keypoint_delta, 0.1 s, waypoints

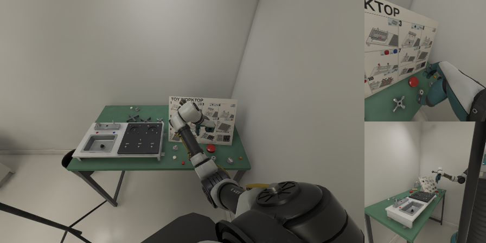R 116 581 519, 0 100 -1, 89 1 45, 55, tips 15 12 124, 24 81 125, 7 82 125, -10 41 66, -22 39 59. Base. Head -30 44. Camera 1568, 0 70 72, 100 0 0

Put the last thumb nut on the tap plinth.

R516525487504499493498499504t500500500i501500500m500500500r500499501l500499499 B500500500 E501500
